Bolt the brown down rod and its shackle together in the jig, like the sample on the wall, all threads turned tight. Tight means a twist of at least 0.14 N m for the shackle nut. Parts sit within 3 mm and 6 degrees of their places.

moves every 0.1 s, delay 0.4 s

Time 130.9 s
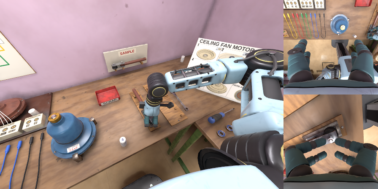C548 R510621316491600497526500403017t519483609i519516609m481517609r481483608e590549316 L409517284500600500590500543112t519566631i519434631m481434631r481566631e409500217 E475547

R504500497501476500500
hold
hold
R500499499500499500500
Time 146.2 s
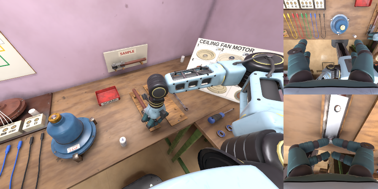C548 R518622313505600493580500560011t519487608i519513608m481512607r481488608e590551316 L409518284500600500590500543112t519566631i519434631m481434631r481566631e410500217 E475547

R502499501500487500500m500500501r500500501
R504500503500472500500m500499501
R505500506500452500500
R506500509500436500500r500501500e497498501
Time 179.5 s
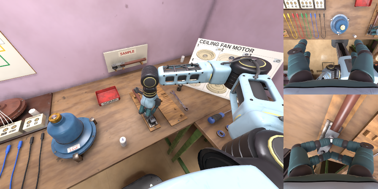C548 R512621326506600495568500574003t519492609i519511609m481505607r481495606e584556319 L409518284500600500590500543112t519566631i519434631m481434631r481566631e409500217 E475547

hold
hold
Rt500508494i500488490m500492493r500509493
Rt500503498i500495497m500497498r500503498
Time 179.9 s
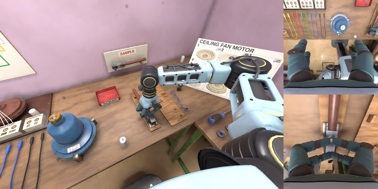C548 R511621325504600494587500550003t519492609i519511609m481505607r481495606e584556319 L409518284500600500590500543112t519566631i519434631m481434631r481566631e410500217 E475547

Rt500499500i500501500m500501500r500499500
Rt500496500i500503500m500503500r500497500
Rt500494500i500506500m500505500r500495500
R500500499t500493500i500508500m500508500r500492500
Ri500503500m500508501r500492501
Rr500494502
R500500499500498500500m500503501
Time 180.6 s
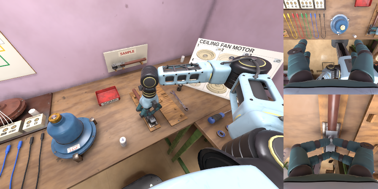C548 R511621325504600493587500550005t519491609i519512609m481507608r481493607e584556319 L410518284500600500590500543112t519566631i519434631m481434631r481566631e410500217 E475547

R502499500500489500500m500502501
R504499502500476500500
R506499505500456500500
R507499507500439500500
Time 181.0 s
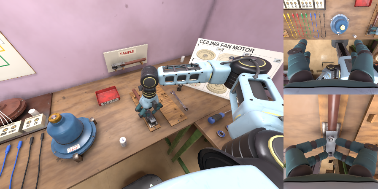C548 R511621325504600493587500550017t519484609i519517609m481515608r481485608e584556319 L410518284500600500590500543112t519566631i519434631m481434631r481566631e410500217 E475547

R507499509500427500500e499498500
R505499511500421500500e498498501
R503499512500419500500e499496500
R500499513500418499500e499496501
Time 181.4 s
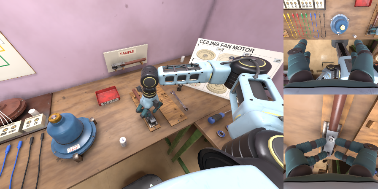C548 R512621326505600494575500567017t519484609i519517609m481517609r481484609e584556319 L410518284500600500590500543112t519566631i519434631m481434631r481566631e410500217 E475547

R497500512500417499500e499496501
R494500511500417500500
R492500509500417500500
R490500507501418500500
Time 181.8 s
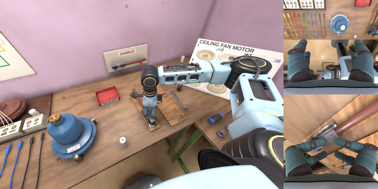C548 R513621330508600500494500600017t519484609i519517609m481517609r481484609e584555319 L410518284500600500590500543112t519566631i519434631m481434631r481566631e409500216 E475547

R489500504501418500500e500499500
R488500502501418500500e498499501
R487499499500417500500e499498500
R487499496500417500500e498498501
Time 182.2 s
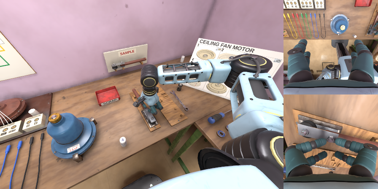C548 R511621334505600506419500558017t519484609i519517609m481517609r481484609e584555319 L410518284500600500590500543112t519566631i519434631m481434631r481566631e410500217 E475547

R488499493500417501500e499499500
R490499490500417501500
R493499489500418501500
R495499487500418501500
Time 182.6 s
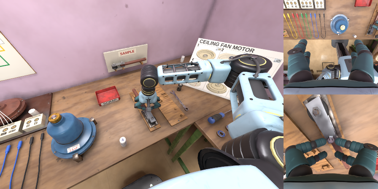C548 R508622335499600509401500486017t519484609i519517609m481517609r481484609e583555319 L410518284500600500590500543112t519566631i519434631m481434631r481566631e409500216 E475547

R498500487500418500500e498500501
R500500486500417500500e498499501
R503500486500417500500e498499501
R506501487500419501500
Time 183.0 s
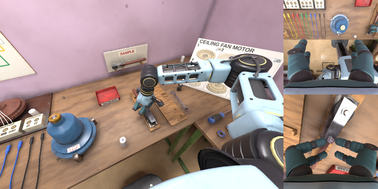C548 R504621332493600504448500414017t519484609i519517609m481517609r481484609e584554319 L410518284500600500590500543112t519566631i519434631m481434631r481566631e410500217 E475547

R507500490500431501500
R506500493500446501500
R504500495500466500500
R502500497500482500500
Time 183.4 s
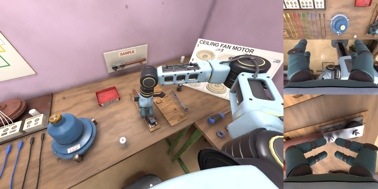C548 R504622328492600497533500406017t519484609i519517609m481517609r481484609e583555320 L410518284500600500590500543112t519566631i519434631m481434631r481566631e409500216 E475547

hold
hold
hold
hold
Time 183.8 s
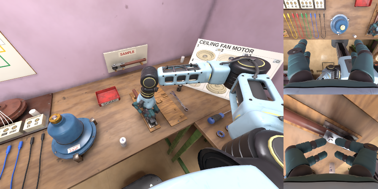C548 R506622325495600493585500447017t519484609i519517609m481517609r481484609e584556319 L410518284500600500590500543112t519566631i519434631m481434631r481566631e409500216 E475547

Rt500505500i500495500m500495500r500505500
hold
Rt500505500i500495500m500495500r500505500
Rt500505500i500495500m500495500r500505500
Rt500501500i500495500m500495500r500505500
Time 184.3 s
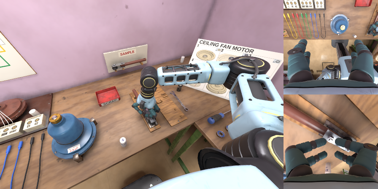C548 R506622325496600492586500450017t519484609i519517609m481517609r481484609e584556319 L410518284500600500590500543112t519566631i519434631m481434631r481566631e409500216 E475547

Rt500499500i500501500m500495500r500505500
Rm500495500r500505500
Rt500502499i500497498m500498498r500502498
R500500499500501500500i500495497m500498497r500502497
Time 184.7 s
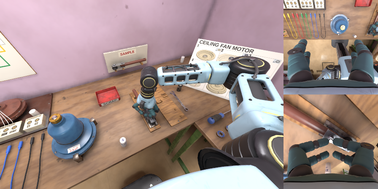C548 R506622325496600492586500450006t519489609i519511609m481511609r481489609e584556319 L410518284500600500590500543112t519566631i519434631m481434631r481566631e409500216 E475547

R499500500500511500500t500503499i500495498m500498497e498497500
R498500502500524500500r500502498
R496500505500544500500t500503499i500495498m500497498r500503498
R494501507500561500500t500503498i500495497
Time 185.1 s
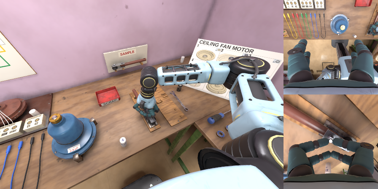C548 R506622325496600493586500450006t519489608i519511609m481507609r481494609e584556319 L409518284500600500590500543112t519566631i519434631m481434631r481566631e409500216 E475547

R495501510500574500500t500504498i500494497m500496498r500504498e500499500
R496501512500580500500t500504497i500493496m500495497r500504497e498499501
R499501513500582500500e500498500
R502501513500583500500t500505497i500492495m500495496r500506496e498499501
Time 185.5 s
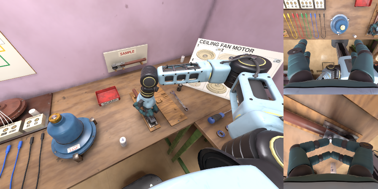C548 R505622326494600494575500434003t519490608i519510608m481507608r481494607e584555320 L410518284500600500590500543112t519566631i519434631m481434631r481566631e410500217 E475547

R505501512500583500500
R508501511500583500500t500506496i500491494m500494495r500507495
R510501509501583500500
R512501507501583500500t500507496i500489493m500493495e501501499
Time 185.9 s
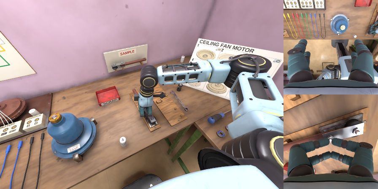C548 R504622330492600500505500400003t519490608i519510608m481506607r481494607e583555320 L410518284500600500590500543112t519566631i519434631m481434631r481566631e410500217 E475547

R514501504501583500500t500507495i500489492m500492494r500508494e499500500
R515501501501583500500e499500500
R514501498500583500500t500508494i500488491m500491493r500509493
R514501496500583500500
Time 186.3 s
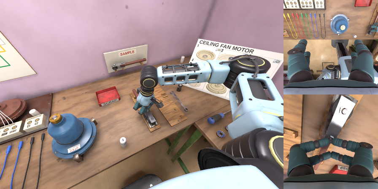C548 R505622333494600506426500433003t519490608i519510608m481506607r481495607e583556320 L409519284500600500590500543112t519566631i519434631m481434631r481566631e409500216 E475547

R513501493500583500500t500509494i500487490m500490492r500510492e499502500
R511501491500583499500e500500500
R509501488500583499500t500509493i500486489m500489491r500511491e497501501
R506501487500583499500e500501500
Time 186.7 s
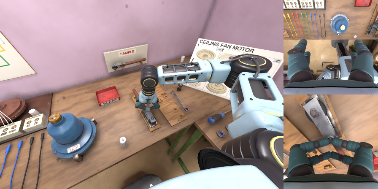C548 R509622335501600509401500514003t519490608i519510608m481506607r481495607e584555319 L410518284500600500590500543112t519566631i519434631m481434631r481566631e410500217 E475547

R503501486500584499500t500510492i500485488m500488490r500511490e498503501
R500500486500584499500e498503501
R497501486500583499500e499503500
R495501487500581499500e499503501
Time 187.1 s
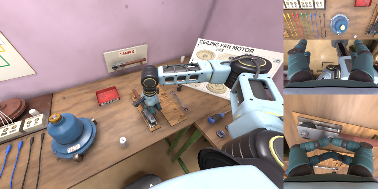C548 R513622332507600504447500585003t519490608i519510608m481505607r481495607e584555319 L409518284500600500590500543112t519566631i519434631m481434631r481566631e409500217 E475547

R494501490500570499500e499502500
R495500493500555499500e499501501
R496500495500535499500
hold
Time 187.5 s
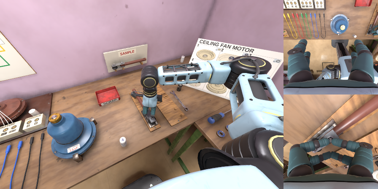C548 R513622328508600497532500595003t519490608i519510608m481505607r481495607e584556319 L410518284500600500590500543112t519566631i519434631m481434631r481566631e409500217 E475547

R500501498500508500500
hold
hold
hold
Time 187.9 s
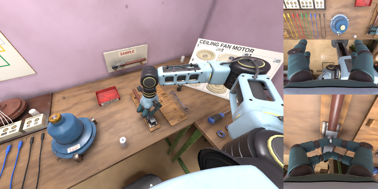C548 R511622326505600493583500556003t519490608i519510608m481505607r481495607e584556319 L410518284500600500590500543112t519566631i519434631m481434631r481566631e409500217 E475547

Rt500508495i500488491m500491493r500509493
Rt500503498i500496497m500497498r500503498
Rt500499500i500501500m500501500r500499500
Rt500496500i500503500m500503500r500497500
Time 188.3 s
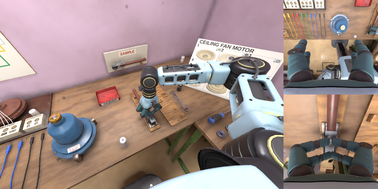C548 R511622325505600493587500550003t519490608i519510608m481506607r481495607e584556319 L410518284500600500590500543112t519566631i519434631m481434631r481566631e409500216 E475547

Rt500494500i500506500m500505499r500495499
Rt500492501i500509501m500508501r500491501
Rt500495501i500505501m500508501r500492501
Rt500499500
R500499499500498500500m500503501r500497501
R501499500500489500500t500501500
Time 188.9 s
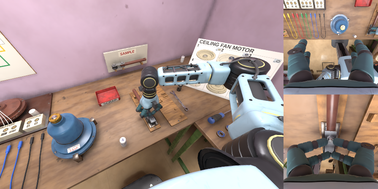C548 R511622325505600493587500550011t519486608i519513608m481509607r481491607e584557319 L410518284500600500590500543112t519566631i519434631m481434631r481566631e409500216 E475547

R503499502500476500500
R505499505500456500500
R507499507500439500500
R506499509500427500500e499496499
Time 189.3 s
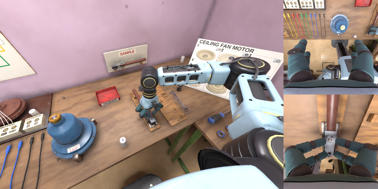C548 R511622325505600493586500551018t519483609i519517609m481516609r481484609e584557319 L410518284500600500590500543112t519566631i519434631m481434631r481566631e409500216 E475547

R505499511500421500500
R502499512500418500500
R499499512500418500500
R496499512500418500500
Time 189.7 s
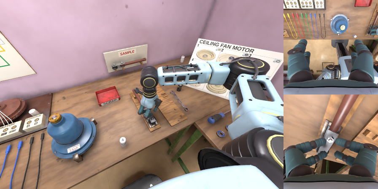C548 R513622327508600495555500584018t519483609i519517609m481516609r481484609e584557319 L410518284500600500590500543112t519566631i519434631m481434631r481566631e409500216 E475547

R494499511500418500500e498496500
R492499509500417500500
R490499507500417500500
R488499504500417500500
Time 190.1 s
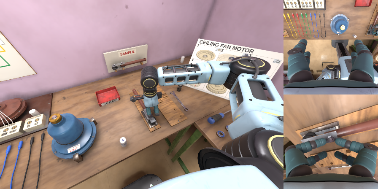C548 R513622331508600503472500596018t519483609i519517609m481516609r481484609e584556319 L410518284500600500590500543112t519566631i519434631m481434631r481566631e409500216 E475547

R487500502500417500500e498500501
R487500499500417500500e500498500
R488500496500418500500e498498501
R489499493500418501500e499500500
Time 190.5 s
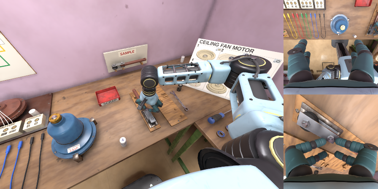C548 R510622334503600508404500529018t519483609i519517609m481516609r481484609e584555319 L410518284500600500590500543112t519566631i519434631m481434631r481566631e409500216 E475547

R490499490500418501500e500499500
R493499489500417501500
R495499487500417501500
R498499487500417501500
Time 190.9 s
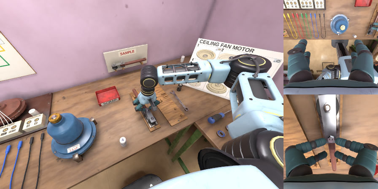C548 R506622334496600508411500454018t519483609i519517609m481516609r481484609e583555319 L410518284500600500590500543112t519566631i519434631m481434631r481566631e409500216 E475547

R500500486500417501500e499500500
R503500486500418501500e500498500
R505501487500420500500
R506500490500431500500
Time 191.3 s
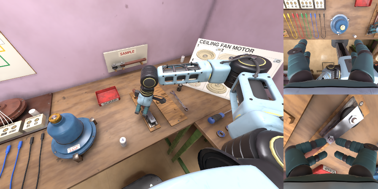C548 R504622331492600502479500402018t519483609i519517609m481516609r481484609e584555319 L410518284500600500590500543112t519566631i519434631m481434631r481566631e409500216 E475547

R506500493500446500500
R504500495500465501500
R503500497
hold
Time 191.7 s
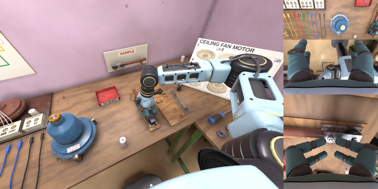C548 R505622327493600495561500420018t519483609i519517609m481516609r481484609e584554319 L410517284500600500590500543112t519566631i519434631m481434631r481566631e410500217 E475547

hold
hold
hold
Rt500505500i500495500m500495500r500505500
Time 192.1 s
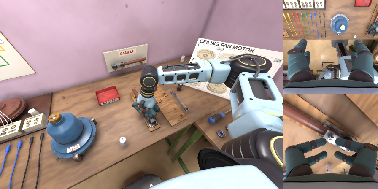C548 R506622325495600492586500450018t519483609i519517609m481516609r481484609e584555319 L410517284500600500590500543112t519566631i519434631m481434631r481566631e410500217 E475547

hold
Rt500505500i500495500m500495500r500505500
Rt500505500i500495500m500495500r500505500
Rt500500501i500495500m500495500r500505500
Rt500499500i500500499m500495500r500505500
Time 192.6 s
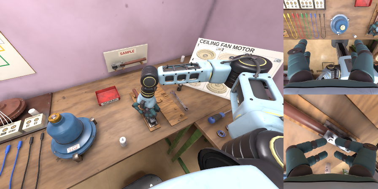C548 R506622325495600492587500450011t519487609i519514609m481513609r481487609e584555319 L410517284500600500590500543112t519566631i519434631m481434631r481566631e410500217 E475547

Rm500495500r500505500
Rt500504497i500496497m500497497r500503497
R500500499500502500500i500495497
R499500500500511500500i500495498
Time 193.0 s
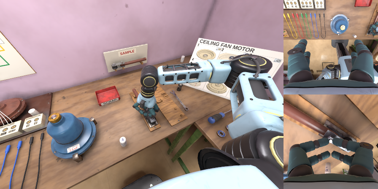C548 R506621325495600492587500450006t519488610i519511610m481508609r481492609e584555319 L410517284500600500590500543112t519566631i519434631m481434631r481566631e410500217 E475547

R497500502500524500500m500498498r500502498
R495500504500544500500t500503499i500495498m500497498r500503498e497499501
R494500507500561499500e499499501
R495500510500573500500t500504498i500494496m500496497r500504497e497499501
R496500512500579500500e500499500
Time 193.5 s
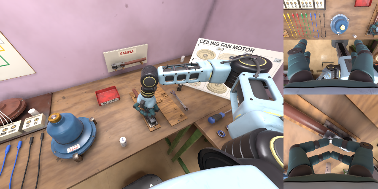C548 R506622325495600493585500448003t519490608i519510608m481506608r481494608e584555319 L410517284500600500590500543112t519566631i519434631m481434631r481566631e410500217 E475547

R499500512500582500500t500505497i500492495m500495496r500505496e500498500
R501500513500583500500
R504500512500583500500t500506496i500491494m500494496r500506496
R507500511501582500500
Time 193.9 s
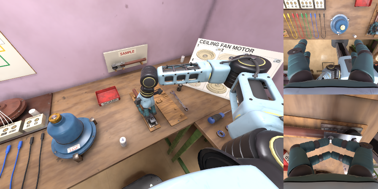C548 R504622328493600496546500411003t519490608i519510608m481506608r481494607e583555320 L410518284500600500590500543112t519566631i519434631m481434631r481566631e409500217 E475547

R510500509501582500500i500490493m500493495r500507495e500500500
R511500507501582500500e500499500
R513501504500583500500t500507495i500489492m500492494r500508494e500498500
R514501502500583500500
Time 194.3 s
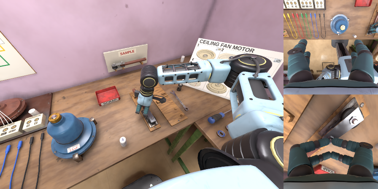C548 R504622332493600504451500413003t519490608i519510609m481506607r481494607e583555320 L410517284500600500590500543112t519566631i519434631m481434631r481566631e410500217 E475547

R514500499500583500500t500508494i500488490m500491493r500509493
R513500496500582499500
R512500493500582499500t500509493i500487489m500490492r500510492
R511500491501582499500e498502501
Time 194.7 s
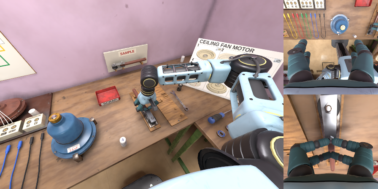C548 R507622335498600509404500471003t519490609i519510609m481505607r481495607e584554320 L409517284500600500590500543112t519566631i519434631m481434631r481566631e410500217 E475547

R508500489501583499500i500485488m500489491r500511491e498500501
R506500487501583500500
R503500486500583500500
R501500486500583500500e501503500
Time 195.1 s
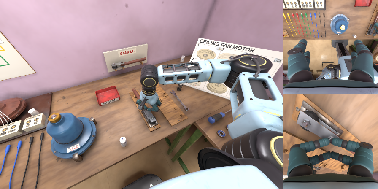C548 R511621334505600507417500555003t519490609i519510608m481505607r481495607e584555319 L410517284500600500590500543112t519566631i519434631m481434631r481566631e410500217 E475547

R498500486500582500500e499502501
R495500487500580499500e499502501
R494500490500569499500e499501501
R495500493500554500500e499501500
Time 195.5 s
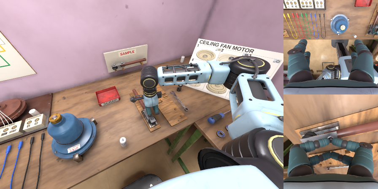C548 R514622330509600500501500600003t519490609i519510609m481505607r481495607e584557319 L409518284500600500590500543112t519566631i519434631m481434631r481566631e409500216 E475547

R497500495500535500500
hold
hold
hold
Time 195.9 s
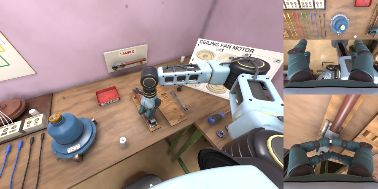C548 R512622326506600494573500568003t519490609i519510609m481505607r481495607e584557319 L410518284500600500590500543112t519566631i519434631m481434631r481566631e410500216 E475547

hold
hold
Rt500508494i500488491m500491493r500509493
Rt500503498i500496497m500497498r500503498
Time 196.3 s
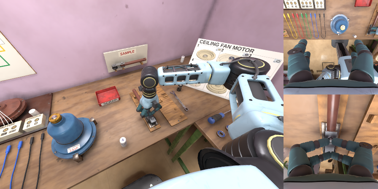C548 R511622325505600492586500550003t519490609i519510609m481505607r481495607e584557319 L410518284500600500590500543112t519566631i519434631m481434631r481566631e410500216 E475547

Rt500499500i500501500m500501500r500499500
Rt500496500i500503500m500503500r500497500
Rt500494500i500506500m500505499r500495499
Rt500492500i500507500m500508500r500492500
R500500500t500496500i500505500m500508501r500492501
Rm500506502r500494502
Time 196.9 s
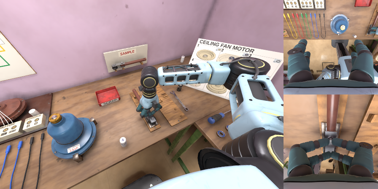C548 R511622325505600492587500550005t519489608i519510608m481507608r481493608e584557319 L410518284500600500590500543112t519566631i519434631m481434631r481566631e409500216 E475547

R500500500500498500500
R501499500500489500500
R503499501500476500500
R505499504500456500500
